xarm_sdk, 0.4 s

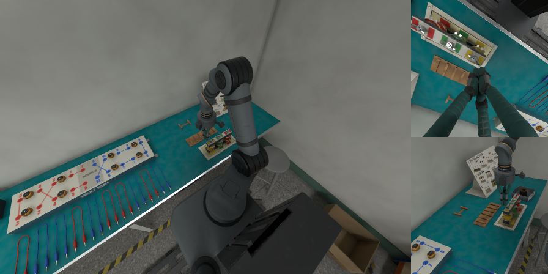R 427 -184 145, 1 0 -100, -95 30 -1, 2. Camera 2 125 829, 50 -35 -79, -58 -82 0
arm.set_servo_cartesian([427.3, -183.5, 144.6, -179.6, -0.1, -107.4])
arm.set_gripper_position(13)

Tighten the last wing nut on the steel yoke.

arm.set_servo_cartesian([415.8, -204.7, 140.0, -179.7, -0.2, -104.1])
arm.set_gripper_position(253)
